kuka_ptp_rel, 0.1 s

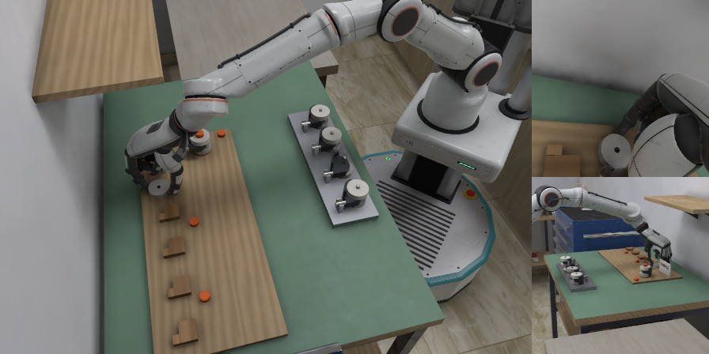R joints 33 48 60 -41 49 43, 730 -487 31, 9 3 -100, 33 -95 0, 30, tips 21 31 176, 21 103 178, 9 62 105, -14 57 94, -30 55 84. Torso joints 384. Base. Camera 1125 85 827, -53 -36 -77, -55 84 -1

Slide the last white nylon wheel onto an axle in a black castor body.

GRIP(25.4)
SET_thumb({thumb_x 0.1, thumb_y 1.9, thumb_z 0.0})
SET_index({index_x 0.1, index_y -1.5, index_z 0.0})
